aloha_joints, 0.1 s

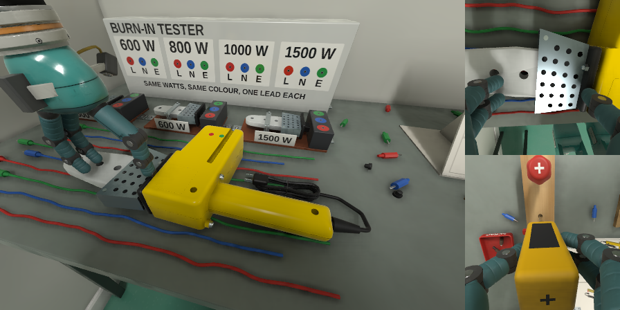R joints 106 91 -122 48 -53 82 58, 402 -682 226, 2 4 -100, -2 100 4, 35, tips 0 -25 144, 12 27 146, -12 26 147. L joints 79 78 -87 129 -98 64 -22, 338 233 71, 1 -9 -100, -2 -100 9, 90, tips 0 55 146, 12 -53 147, -12 -52 147. Torso joints 483. Base. Head 14 40. Camera 190 20 248, 75 18 -64, 23 -97 0
[1.377, 1.364, -1.515, 2.253, -1.715, 1.121, -0.381, 0.72, 0.000, 0.055, 0.146, 0.012, -0.053, 0.147, -0.012, -0.052, 0.147, 1.842, 1.593, -2.136, 0.838, -0.930, 1.426, 1.015, 0.28, 0.000, -0.025, 0.144, 0.012, 0.027, 0.146, -0.012, 0.026, 0.147, 0.483, 0.000, 0.000, 0.000, 0.237, 0.697]

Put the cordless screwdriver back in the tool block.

[1.386, 1.304, -1.542, 2.242, -1.763, 1.187, -0.321, 0.61, 0.000, 0.047, 0.147, 0.012, -0.053, 0.147, -0.012, -0.053, 0.147, 1.769, 1.572, -2.128, 0.820, -0.888, 1.381, 0.991, 0.16, 0.000, 0.014, 0.123, 0.012, -0.004, 0.133, -0.012, -0.010, 0.131, 0.481, 0.000, 0.000, 0.000, 0.237, 0.697]
